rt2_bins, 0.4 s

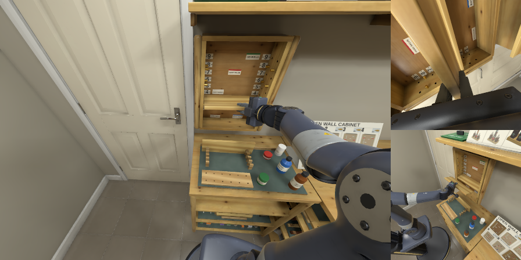R 581 114 1253, 75 59 -32, -34 -8 -94, 16. Base. Camera 22 176 1563, 73 20 -65, 26 -97 0

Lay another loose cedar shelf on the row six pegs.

0 154 133 169 141 67 127 255 128 128 128
